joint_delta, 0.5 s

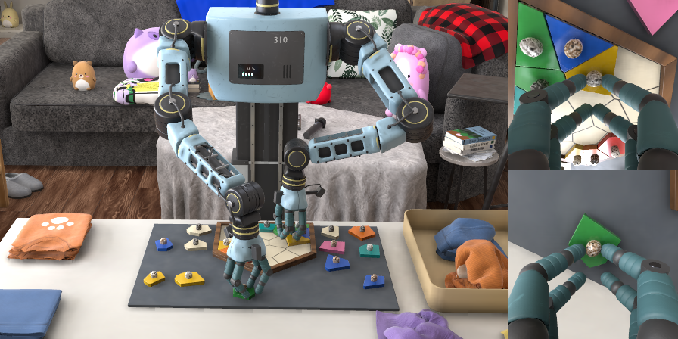R joints 62 3 -91 45 71 -65 -78, 545 -32 834, 6 4 -100, -55 83 0, 15, tips 19 -16 131, 19 16 131, -19 17 131, -19 -16 131. L joints 52 35 -101 117 -136 73 113, 287 64 842, 3 -7 -100, 92 38 0, 14, tips 19 16 131, 19 -14 131, -19 -8 129, -19 7 129. Torso joints 812. Base. Camera 2037 26 1755, -92 -3 -39, -3 100 0

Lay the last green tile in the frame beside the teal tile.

R500500500499500500500485t500508497i500490497m500491497r500509497 L512507511526515520504513t500505500i500491500m500488502r500512502 B500500500
